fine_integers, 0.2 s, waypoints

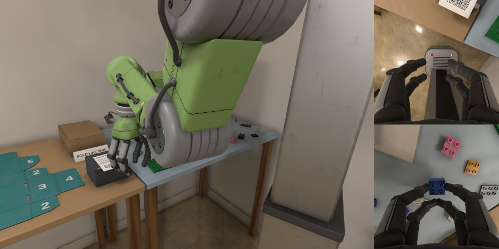R 582 -330 61, 0 0 -100, -38 93 0, 25, tips 18 -19 146, 18 22 146, -18 5 146, -18 -5 146. L 309 73 144, 0 0 -100, 0 -100 0, 42, tips 18 29 147, 18 -29 147, -18 -29 147, -18 29 147. Base. Camera -109 461 467, 49 -80 -34, -84 -53 3
58172,-32968,6057,6019,-30816,47,2483,1845,-1921,14574,1842,2162,14603,-1842,461,14558,-1842,-464,14556,30871,7256,14364,-31412,-1,23,4180,1842,2911,14662,1842,-2869,14651,-1842,-2869,14651,-1842,2871,14650,0,0,0

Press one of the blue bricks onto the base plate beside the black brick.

58161,-32983,6049,5993,-30814,45,1012,1845,691,13308,1842,-1793,12429,-1842,-3188,11804,-1842,3183,11804,30850,7251,14372,-31412,-1,18,4145,1842,2903,14664,1842,-2847,14654,-1842,-2847,14655,-1842,2849,14654,-2,4,1
